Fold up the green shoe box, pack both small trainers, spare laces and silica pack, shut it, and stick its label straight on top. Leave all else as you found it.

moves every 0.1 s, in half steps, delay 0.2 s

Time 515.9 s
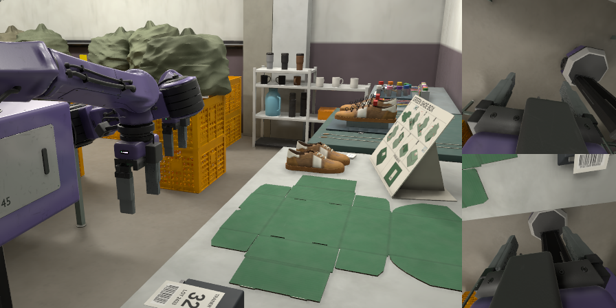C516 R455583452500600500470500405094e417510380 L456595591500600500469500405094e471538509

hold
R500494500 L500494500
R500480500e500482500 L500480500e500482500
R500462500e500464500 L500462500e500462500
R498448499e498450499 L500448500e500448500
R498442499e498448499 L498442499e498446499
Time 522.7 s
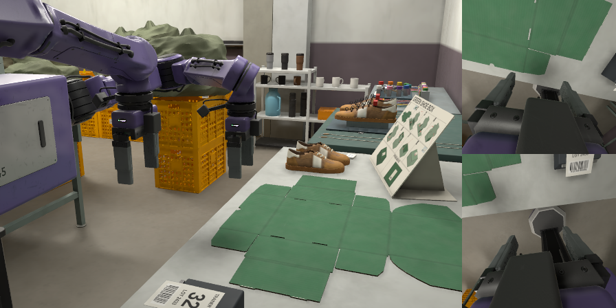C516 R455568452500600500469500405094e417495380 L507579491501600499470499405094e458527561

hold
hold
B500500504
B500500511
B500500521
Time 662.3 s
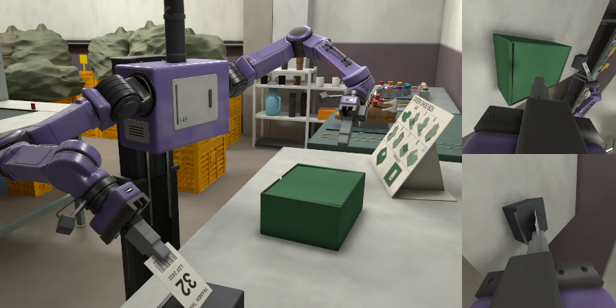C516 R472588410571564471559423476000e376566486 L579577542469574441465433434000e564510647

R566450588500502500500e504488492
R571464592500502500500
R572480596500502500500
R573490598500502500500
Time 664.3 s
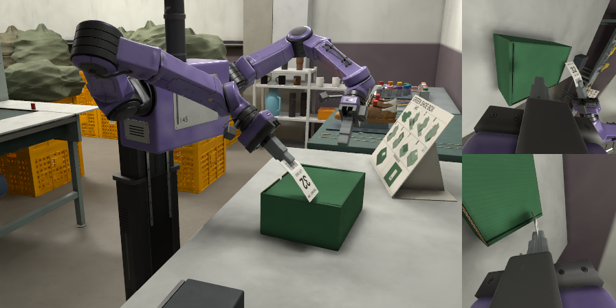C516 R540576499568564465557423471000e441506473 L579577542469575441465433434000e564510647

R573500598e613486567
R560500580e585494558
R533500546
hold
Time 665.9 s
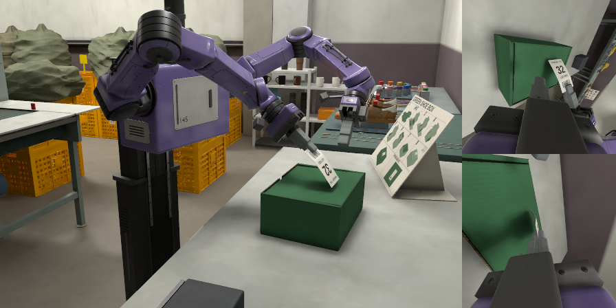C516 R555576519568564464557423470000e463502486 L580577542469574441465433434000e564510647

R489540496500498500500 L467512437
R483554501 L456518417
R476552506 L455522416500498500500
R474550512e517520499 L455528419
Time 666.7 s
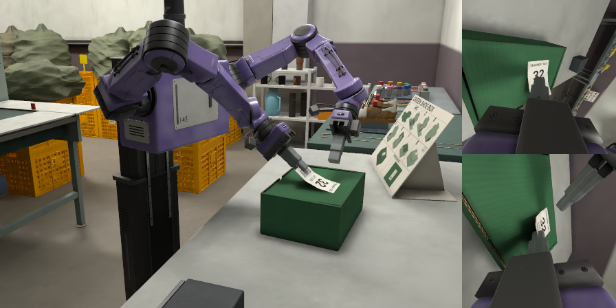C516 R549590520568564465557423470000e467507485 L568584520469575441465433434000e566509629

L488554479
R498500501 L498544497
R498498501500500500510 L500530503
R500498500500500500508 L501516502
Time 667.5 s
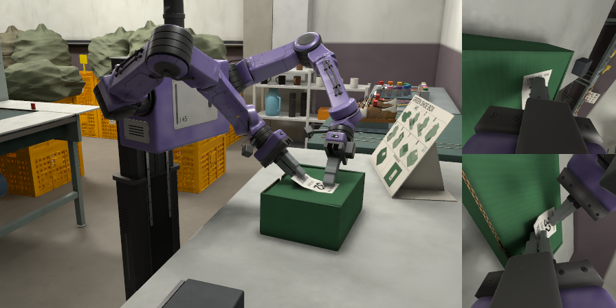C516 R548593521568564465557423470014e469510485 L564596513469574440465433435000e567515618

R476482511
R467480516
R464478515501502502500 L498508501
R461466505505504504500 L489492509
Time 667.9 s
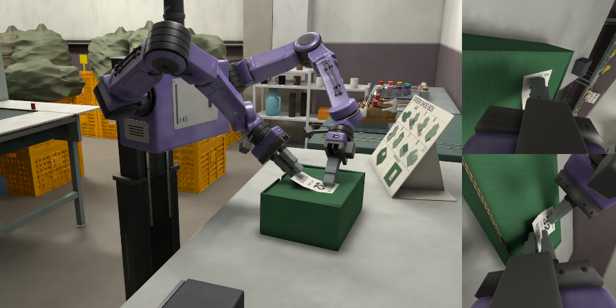C516 R545591522568564465557423470014e468508486 L564596513469574440465432435000e567515618

R457454490510510510500e444472480 L475478514
R461458469517514515500e431482467 L459482522
R469470453523518520509 L450496524
R479482440527522522500 L462514519
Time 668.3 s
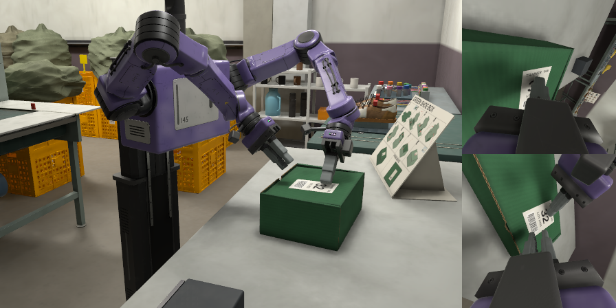C516 R538584522564568465559427465014e462503485 L561594514469574440466433434000e567513619

R487488437526522523516 L485522509
R488490436526522523500 L498520501
R487492437526522523513e458518472 L498512501
R487490437526522523500 L489492506
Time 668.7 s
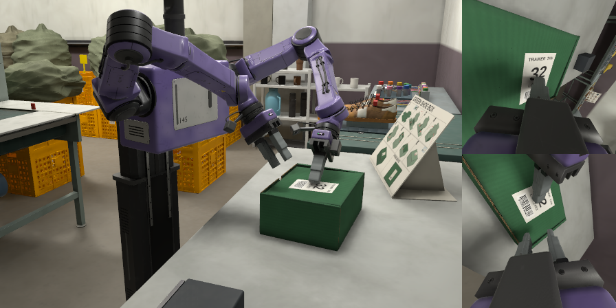C516 R534581511549581469562442446034e450502478 L555596517469574441466433434000e566511621

R485492435526522523512 L475478514
R487492437526522523500 L460482521
R485490438524522522513 L452498527
R485490435524522522500 L463514521
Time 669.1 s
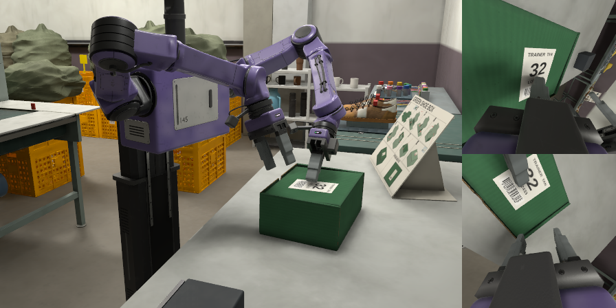C516 R531579499533592479560462429059e442505474 L553594518469574441465433434000e565509622

R486490430523520520522e487518487 L482520509
R484488414517514515500e479524483 L497520500
R481488406 L502516499
R483490429
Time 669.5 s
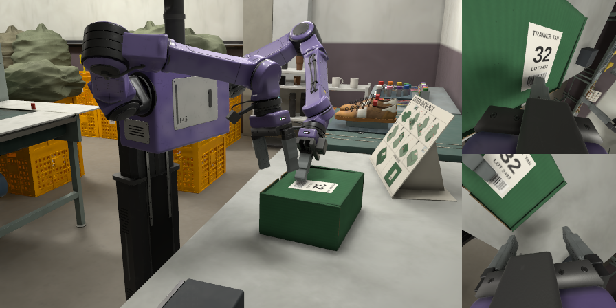C516 R528577487518598490553482417094e439508471 L547596522469574441465433434000e564507623

hold
hold
hold
hold
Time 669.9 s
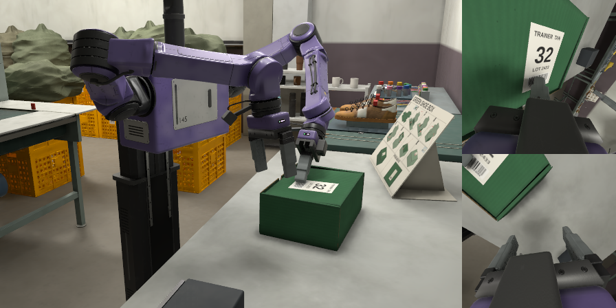C516 R526575476516598492553485416094e435511469 L547597522469574440465433434000e565508623

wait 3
R503502498
hold
R503502498
hold
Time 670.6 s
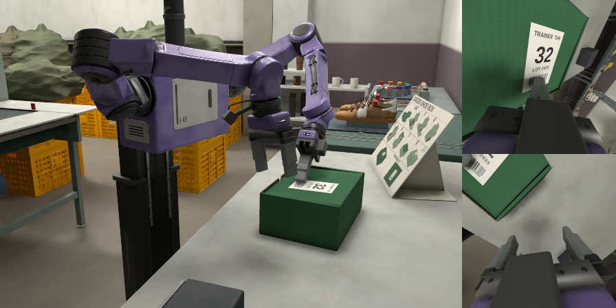C516 R526575476516598492552484416094e435511469 L547597522469574440465433435000e565508623

hold
L516472523506500498500
L531438547512500496510e475450550
L547416570515500493507e466442574
L555424584515500493524e468454580
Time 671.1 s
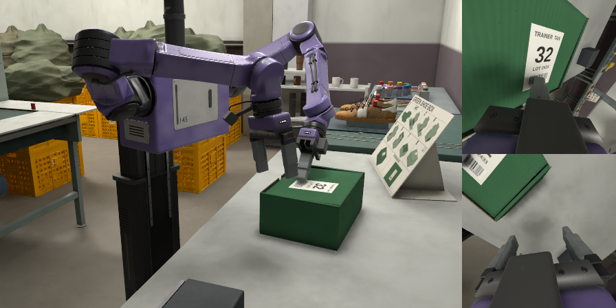C516 R526576475516598492552485416094e435511469 L548594524470575442465434433000e564506624

L565448594514500492500
L574470599514500492540
L578488601515500493500
L580496603515500493523
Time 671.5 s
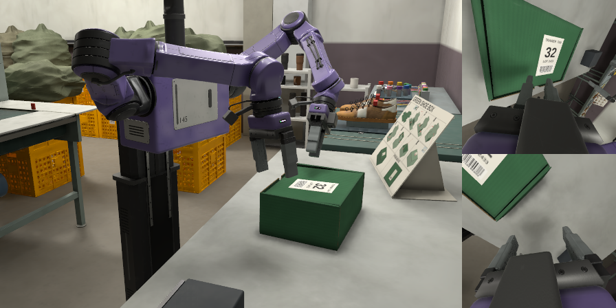C516 R526575476516598492552484416094e435511469 L559582540474581448462442428040e558498638

L581498604515500493500
L581498604515502493522e488512557
L581500604515502493500e489514551
L576502598515500493500e489512541
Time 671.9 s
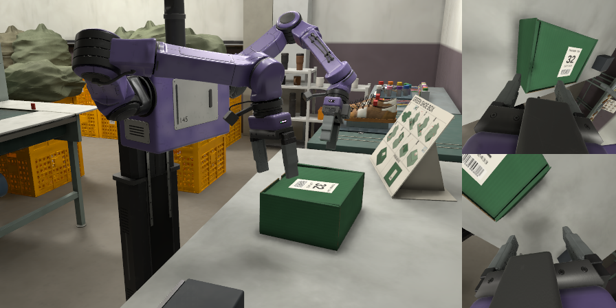C516 R526576476516598492552485416094e435511469 L574581559477587455460450423086e555497651

L553502568511500494500
hold
hold
L500498500
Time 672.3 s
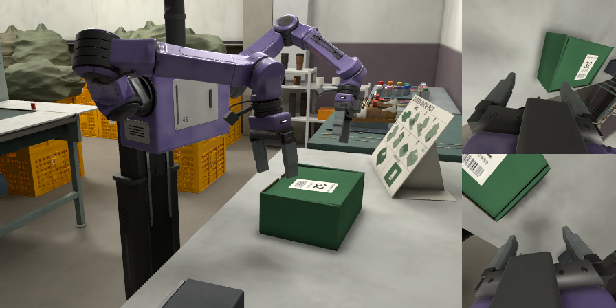C516 R526576476516598492552485416094e435511469 L586581574480590462458457420094e553500660

R500500500
hold
hold
hold
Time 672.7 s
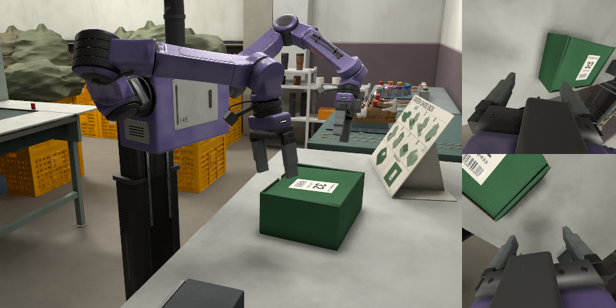C516 R526576476516598492552485416094e435511469 L586581574481591463458458420094e553500660

hold
hold
hold
hold
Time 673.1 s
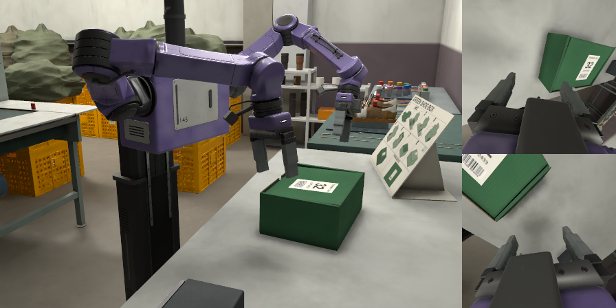C516 R526576476516598492552485416094e435511469 L586581574481591463458458420094e553500660

hold
hold
hold
hold
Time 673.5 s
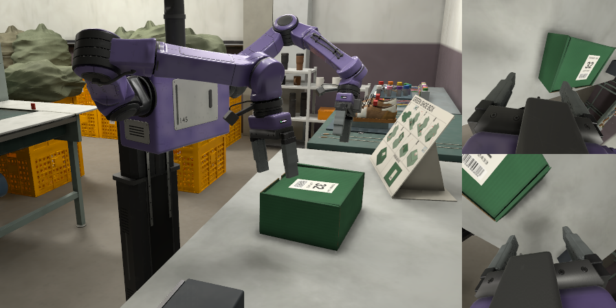C516 R526576476516598492552484416094e435511469 L586581574481591463458458420094e553500660

done
